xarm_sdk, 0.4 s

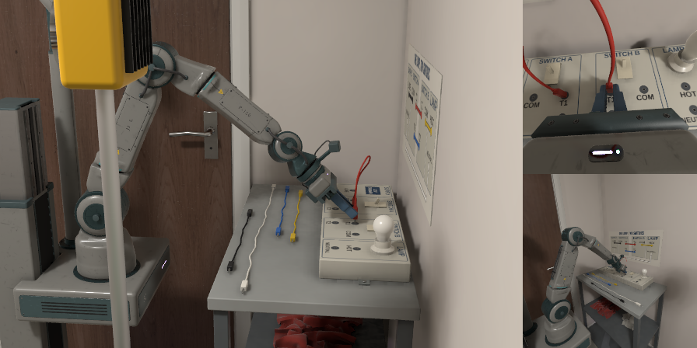R 665 22 936, 72 -1 -69, -1 -100 0, 11. Base. Camera 595 -1491 1482, -9 95 -29, 100 10 0
arm.set_servo_cartesian([664.8, 21.8, 935.7, 179.8, -46.3, -0.4])
arm.set_gripper_position(83)
base.move(0.0, 0.0, 0.0)

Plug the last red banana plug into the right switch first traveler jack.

arm.set_servo_cartesian([664.8, 21.9, 919.3, 179.8, -45.9, -0.4])
arm.set_gripper_position(1)
